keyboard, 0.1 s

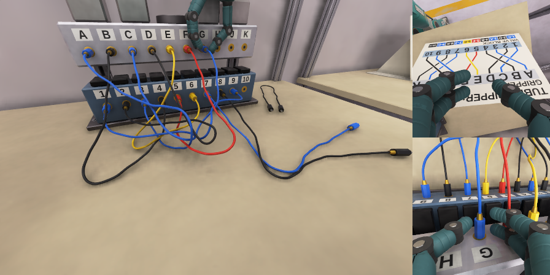R -1 22 423, -25 97 -6, -89 -26 -39, 21, tips 0 -20 145, 12 19 146, -12 18 147. L -480 -164 -97, -1 100 -2, -100 -1 -4, 27, tips 0 22 146, 12 -21 147, -12 -21 147. Base. Head -20 35. Camera 198, 0 58 81, 100 0 0

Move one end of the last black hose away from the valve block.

R> d5 r7 s7 e1
